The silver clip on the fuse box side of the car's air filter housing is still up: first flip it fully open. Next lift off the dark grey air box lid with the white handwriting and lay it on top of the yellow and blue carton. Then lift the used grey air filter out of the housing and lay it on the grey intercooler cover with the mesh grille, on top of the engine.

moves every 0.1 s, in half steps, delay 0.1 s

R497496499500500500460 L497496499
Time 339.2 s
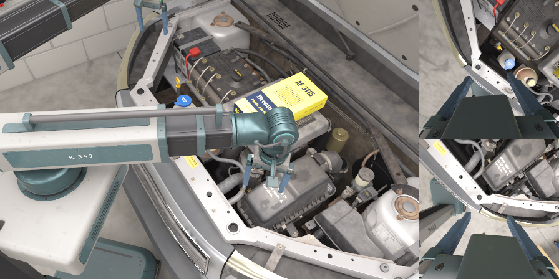C554 R538706362499600500597501477080e514643359 L454706522500600500597500476080e438643503

R502496499501504502460 L483496498502498499500
R508496503499508503460 L461496493505494497500
R516496505497514506500 L432496490509490495500
R523496506497520511460 L410496488512486494500
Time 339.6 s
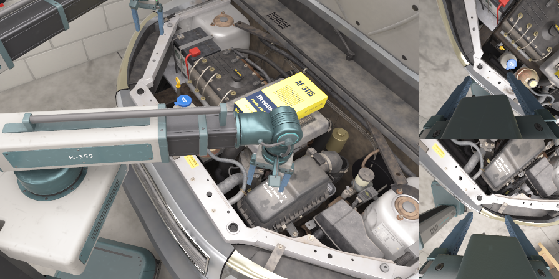C554 R540706363497600500596503473064e516643360 L449706521501600503598500479080e434643502

R528494506497524511460 L401494488514484493500
R530494505495524512460 L399494487514482493500
R529494508495524512472 L399492487514484493500
R529494508497524511500 L397492488515484494500
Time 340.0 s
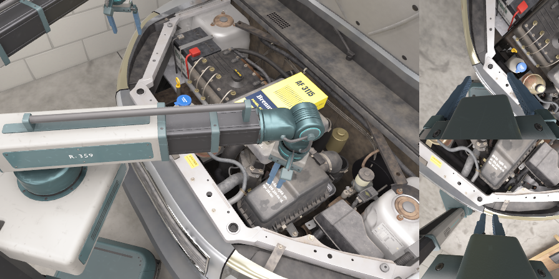C554 R547705364488599498589510456007e527643362 L428705519505599513599496491080e413643492

R527492508498524513500 L397490488515484494500
R529492508498524513500 L399490487514484493500
R529492508497524511500 L399490487512484494500
R529492508497524511500 L397488488513482495500
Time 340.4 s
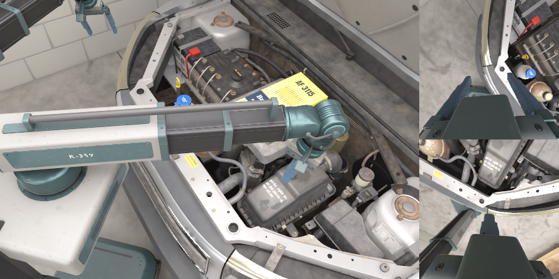C554 R553704366479598498579516440000e540643364 L407704517508597524600491502080e391643481

R529490508497524511500 L397488488515482494500
R529490508495524512500 L398486486515484494500
R529488508495524512500 L396486487515484494500
R529488508498524513500 L397486488514484493500
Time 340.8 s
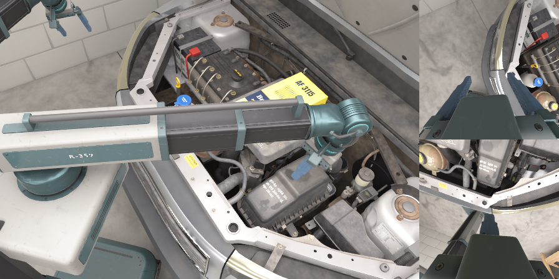C554 R560703368470595499565520426000e553643365 L385701514509593536598485513080e372643470

R529488508498524513500 L400484489514484493500
R529488508497524511500 L399484487515484494500
R524490508496520509500 L409486489512484496500
R519490506497516508500 L428488492510488497500
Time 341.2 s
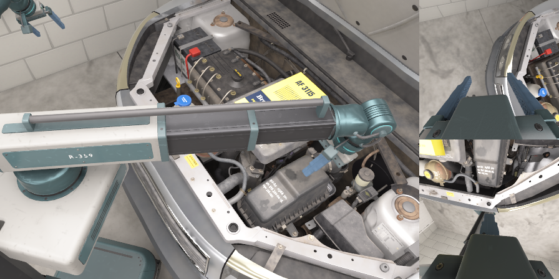C554 R567701370462592503549523416000e565643366 L363698512509588546595478523080e353643460

R511492503498510505500 L454492494506492499500
L480496497
hold
hold
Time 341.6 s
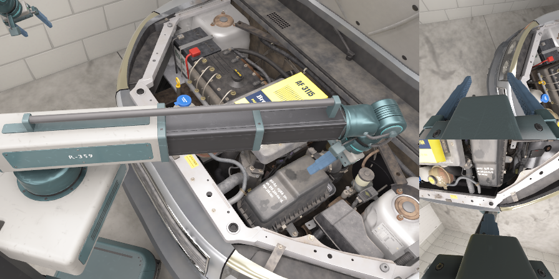C554 R569700371459591504543523413000e570643366 L355697511507587549593477527080e346643456

hold
hold
hold
L495498498
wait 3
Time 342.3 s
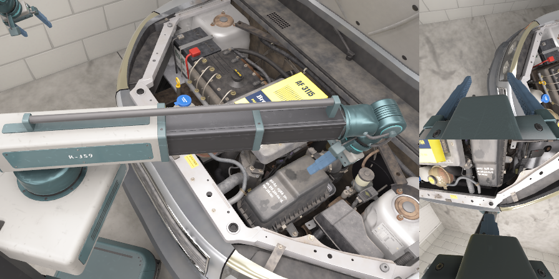C554 R569700371459591504543523413000e570643366 L355697511507587549593477527080e346643456

R500498500
R500502500 L497502499
R497510499e502514499 L497510499e499514498
R496518500e499522498 L497518499e499522498
R497524499e499528498 L497524499e499528498
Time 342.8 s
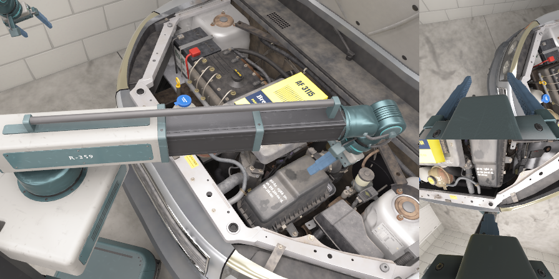C554 R570701371459591504543523413000e571644366 L355698511507587549593477527080e346644456

R497530499e502534499 L497532499e499534498
R497536499e499538498 L499538498e499538498
R497542499e497542499 L499544498e498542501
R497548499e495544498 L497548499502500499500e499544503
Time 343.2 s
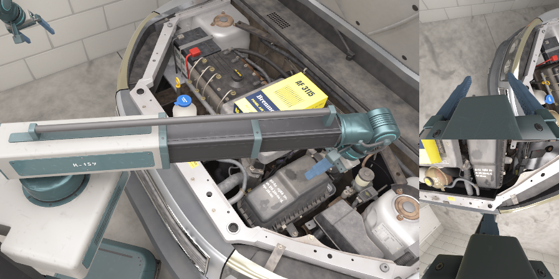C554 R570708371459591504543523413000e571651366 L355705511507587549593477527080e346651456

R497554499e491544500 L497554499e499544507
R497552499e495544498 L497552499502500499500e499544507
R497550499e497544499 L497552499e500544504
R497552499e499544498 L497552499e499544503
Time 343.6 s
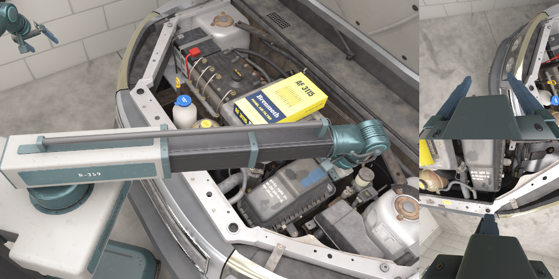C554 R569719371460592504543522413000e570661366 L355716511507587548593477527080e346661456

R497550499e499544498 L497550499e499544503
R497552499e499544498 L497552499e499544503
R497552499e499544498 L497552499e499544503
R497550499e499544498 L497552499e501544502
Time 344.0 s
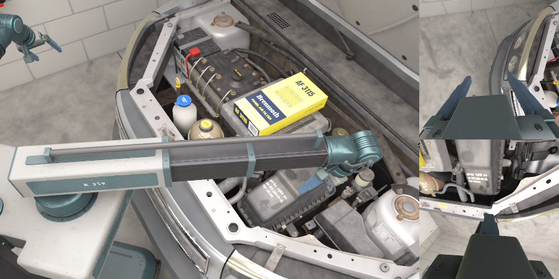C554 R570729371461592504543522413000e569671366 L355726511507587548593477527080e346671457

R499552498e499544498 L497552499e500544500
R499552498e499544498 L499552498e501544502
R497548499e500544500 L499550498e500544500
R497550499e500544500 L497550499e500544500
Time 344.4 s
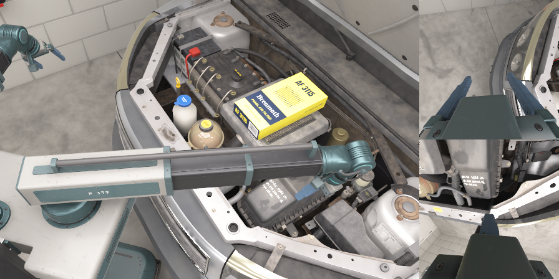C554 R570739371461592504543522413000e570681366 L355736511507587548593477527080e346681457

R497550499e497544499 L497550499e499544503
R497550499e497544499 L497552499e499544503
R497552499e497544499 L497552499e499544503
R497552499e497544499 L497552499e499544503
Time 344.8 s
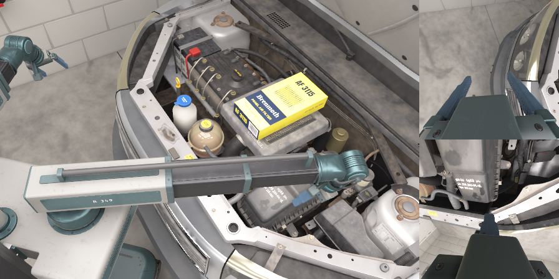C554 R569749371460592504543522413000e570691366 L355746511507587548593477527080e346691456

R497552499e499544498 L497552499e501544502
R500548500e502544499 L497548499e500544500
R500552500e500544500 L497552499e501544502
R497552499e497544499 L499552498e501544502
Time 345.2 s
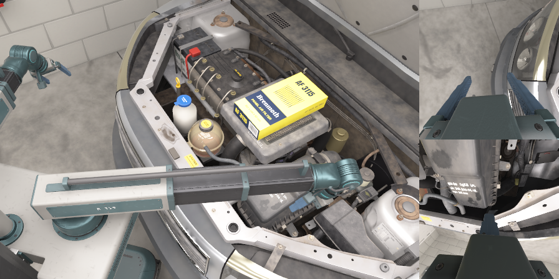C554 R570759371460592504543522413000e570701366 L355756511507587548593477527080e346701456

R496550500e497544499 L500550500e501544502
R497550499e499544498 L497552499e501544502
R499550498e501544497 L497550499e498544501
R499550498e499544498 L497550499e500544500
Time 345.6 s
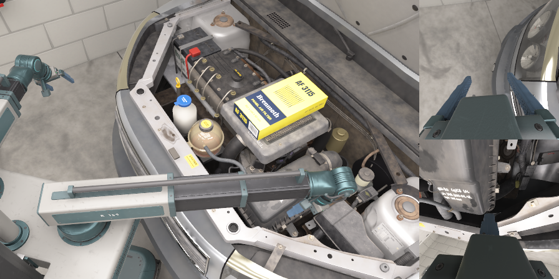C554 R569769371460592504543522413000e570711366 L355766511507587548593477527080e346711457

R497552499e497544499 L497552499e501544502
R497550499e499544498 L497550499e501544502
R498550501e499544498 L497550499e501544502
R498550501e500544500 L499550498e501544502
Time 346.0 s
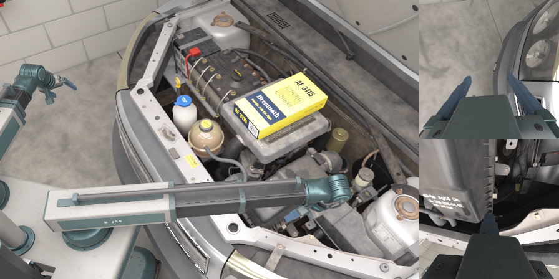C554 R569779371460592504543522413000e570721366 L355776511507587548593477527080e346721456

R497550499e499544498 L500550500e501544502
R499546498e501544497 L498546501e500544500
R499540498e505544497 L497542499e498544496
R497532499e506538499 L499534498e499538494
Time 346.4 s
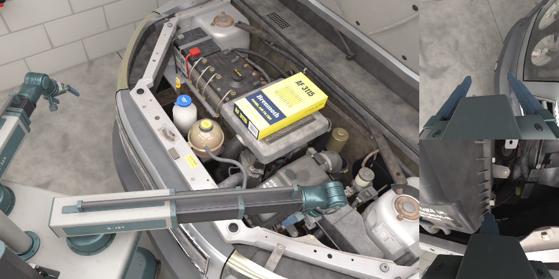C554 R570790371460591504543523413000e570734366 L355787511507587549593477527080e346734456

R497522499e502526499 L499522498e499526498
R498512501e500514500 L497512499e500514500
R500504500e500508500 L497506499e498508501
hold
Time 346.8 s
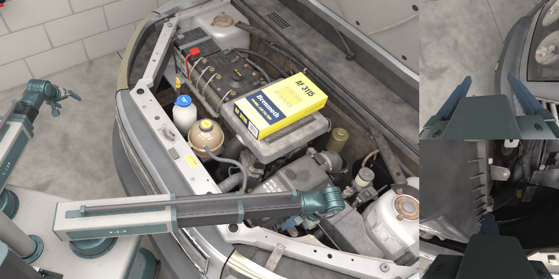C554 R569795371459591504543523413000e571737366 L355792511508586550593476527080e346737455

hold
R497496499
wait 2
R499498498501500497500
R502502495499498494500
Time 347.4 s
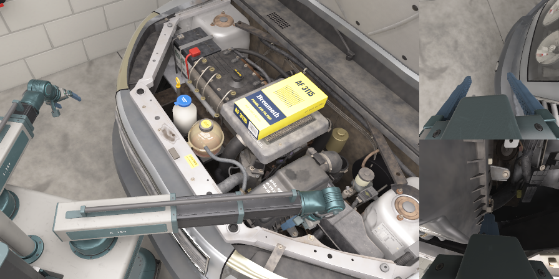C554 R570795371459591504543523413000e571738366 L355792511508586550593476527080e346738455

R503504489498498492500
R505504488495498491500
R505504488495498491500
R503504489495496491500
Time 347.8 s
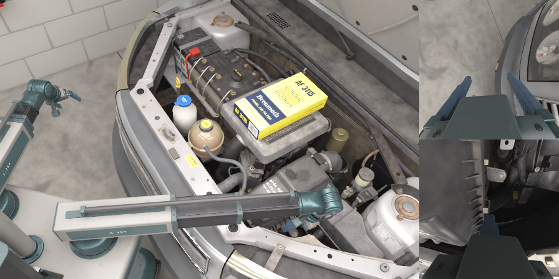C554 R571796369464593502545519413000e569738365 L355792511508586550593476527080e346738455

R503506489496496488500
R505506488493496486500
R503508489490496480500
R502508495487494475500
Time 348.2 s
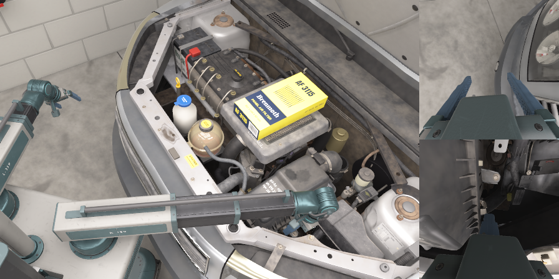C554 R572798367472596498548512413000e565738366 L355792511508586550593476527080e346738455

R497506499487494475500
R495502503490496480500
R496500505494496488500
R496498502
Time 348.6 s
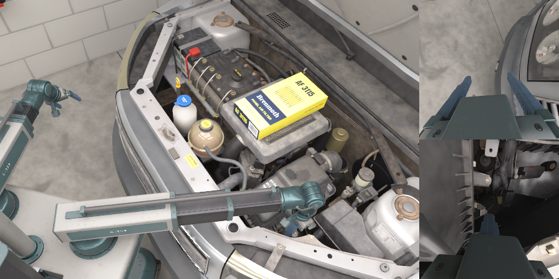C554 R573800366490599488552494415000e554738370 L355792511508586550593476527080e346738455

hold
R496498502
hold
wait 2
R496500502 L498502501
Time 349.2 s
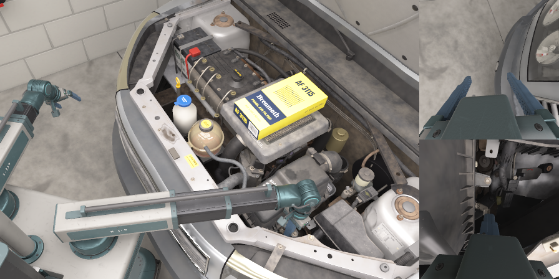C554 R573800366491599487553493415000e554738370 L355792511508586550593476527080e346738455

hold
R496502502 L497504499
R496502505 L499504498
R496504505 L500506500
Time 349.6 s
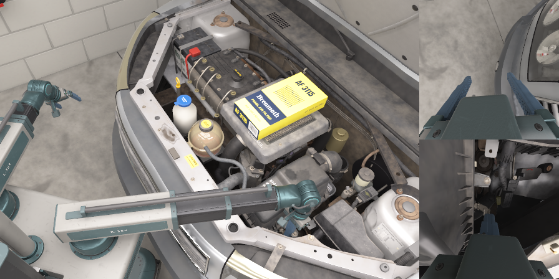C554 R573800365492599486552493415000e554738370 L355792511508586550593476527080e346738456

R494504505 L498506501
R493506508 L498508501
R496504502 L497506499
R499506498 L499506498
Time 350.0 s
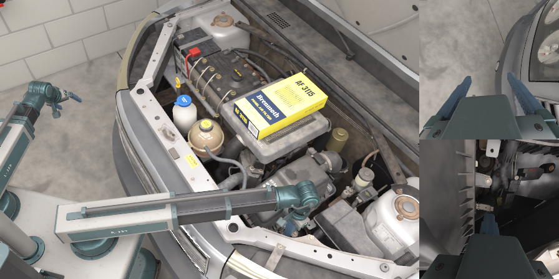C554 R572802366491599487553493415000e554740371 L355794511508586550593476527080e346740456

R499506498 L499508498
R498506501 L500508500
R498506501 L498508501
R497508499 L497508499
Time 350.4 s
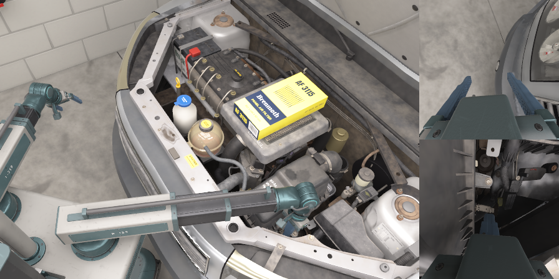C554 R573804366491599487553493415000e554742370 L355796511508586550593476527080e346742456

R499508498 L497510499
R499506498 L497508499
R500506500 L499508498
R498506501 L499508498
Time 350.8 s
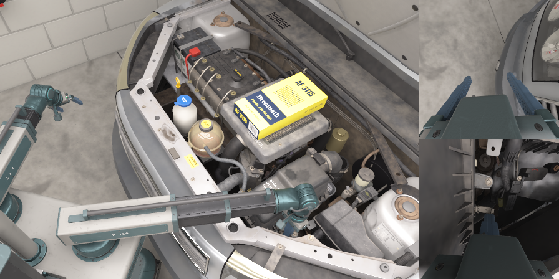C554 R573806366491599487553493415000e554744370 L355798511508586550593476527080e346744456

R498506501 L498508501
R497506499 L498508501
R499506498 L499506498
R499504498 L499506498
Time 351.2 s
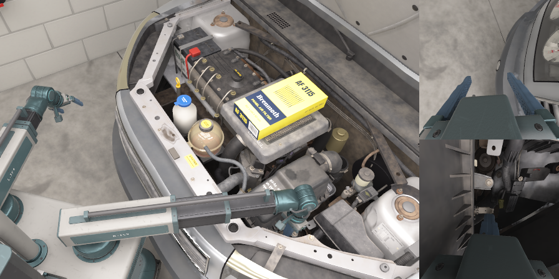C554 R573808366491599487553493415000e554746370 L355800511508586550593476527080e346746456

R499504498 L497504499
R497502499 L497504499
R497502499 L499504498
R497502499 L500504500
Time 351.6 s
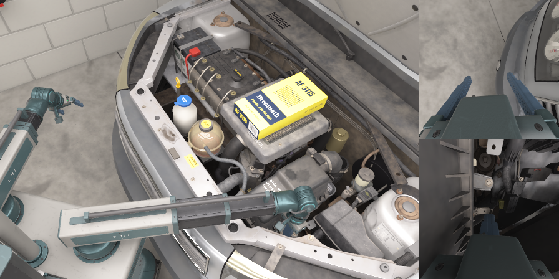C554 R573810366491599487553493415000e554748370 L355802511508586550593476527080e346748455

R497502499
R500500500500500500500 L500498500
hold
hold
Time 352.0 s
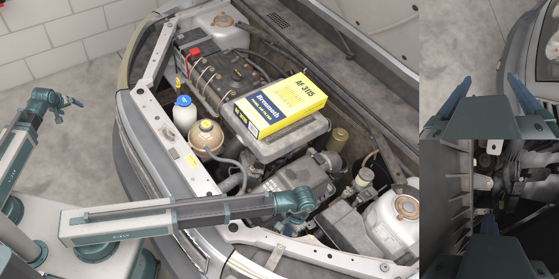C554 R573810366492599486553493415000e554748371 L355802511508586550593476527080e346748455

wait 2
R500498500
R500494500 L502494499
R500484500e502486499 L502484499e500486500
R500474500e502474499 L499474498e500474500
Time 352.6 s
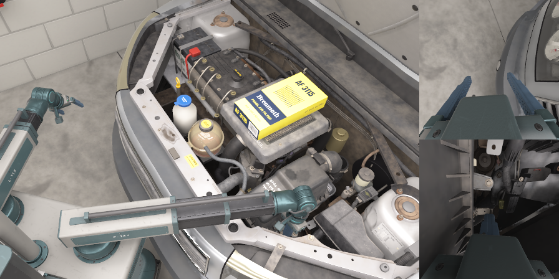C554 R573809366492599486553493415000e553748371 L355802511508586550593476527080e346748456

R499460498e502464499 L497462499e500464500
R499450498e502458499 L497452499e499458498
R499442498e504454503 L499444498e499454494
R497438499e502456504 L499440498e500456491
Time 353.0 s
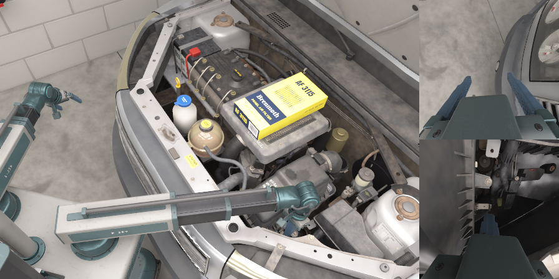C554 R573801366491599486553493415000e554741370 L355793511508586550593476527080e346741455

R497442499e501456502 L498444501e500456496
R498440501e501456502 L498446501e499456498
R500442500e501456502 L497448499e500456500
R499438498e501456502 L499444498e500456496
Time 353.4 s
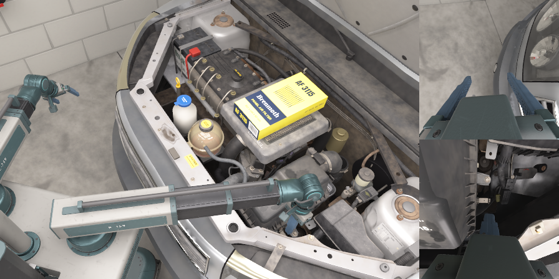C554 R573791366491599486553493415000e554731371 L355783511508586551593476526080e346731455

R499440498e500456500 L499444498e501456497
R497440499e500456500 L497446499e500456500
R497442499e500456500 L497448499e500456500
R497440499e500456500 L497446499e500456500
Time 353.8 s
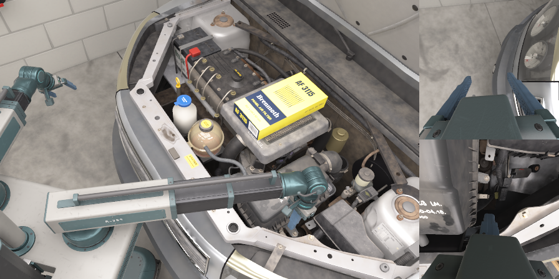C554 R573781366491599486553493415000e554721371 L355773511508585551593476526080e346721454

R499440498e501456502 L499444498e499456498
R499440498e501456502 L499446498e500456500
R497440499e500456500 L498446501e500456500
R497442499e500456500 L498448501e501456502
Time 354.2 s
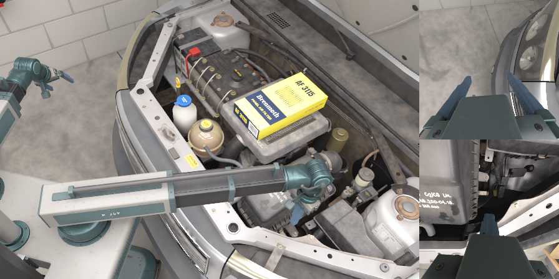C554 R573771366491599486553493415000e554711371 L355763511508585551593476526080e346711454

R498442501e500456500 L497448499e500456500
R499446498e500456500 L497452499e501456502
R497456499e498458496 L497460499e501458506
R497470499e498472496 L499474498e500472504
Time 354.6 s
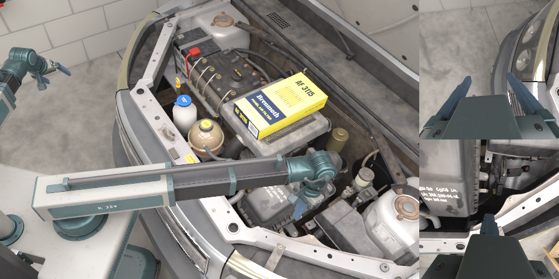C554 R573761366491599486553493415000e554701371 L355753511508586550593476527080e346701455

R498486501e500488500 L499488498e501488502
hold
hold
hold
R501498524505500497500
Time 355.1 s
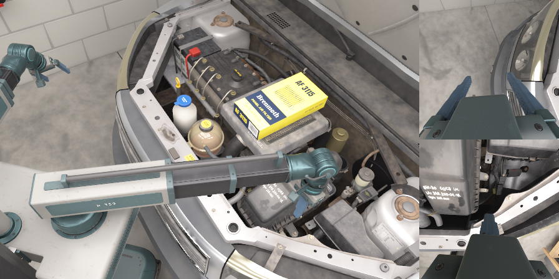C554 R573759366491599487553493415000e554697370 L355751511508586550593476527080e346697455

R507500553509500495500
R511500582515500494500 L498498501
R514500601519500493500
R516498609520498490500
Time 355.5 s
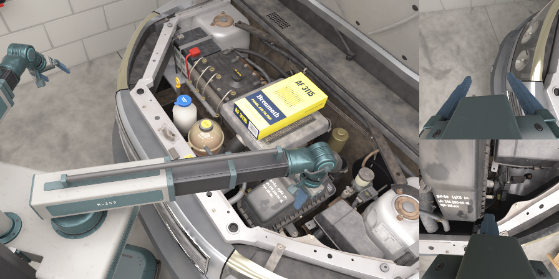C554 R574760377494600493552497415000e554697376 L355751511508586550593476527080e346697455

R516496609520498490500 L497498499
R516494609520500492500
R515492612522500491500
R514490610522500491500
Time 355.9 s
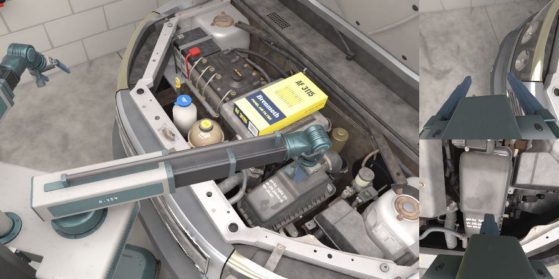C554 R578760400501600507553506415000e554697389 L355751511508586550593476527080e346697455

R513488608522500491500
R513484608524498490500
R512482609526498489500
R508484593516500492500
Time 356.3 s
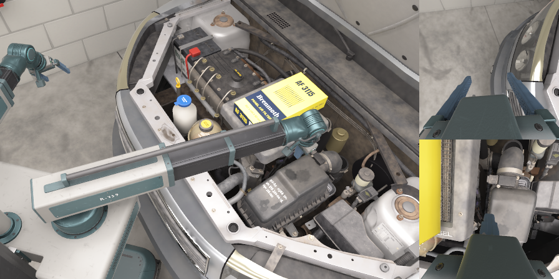C554 R582758425507597524554516418000e554697401 L355751511508586550593476527080e346697455

R502492578
R495494568502500499500
R489496565
R483496558
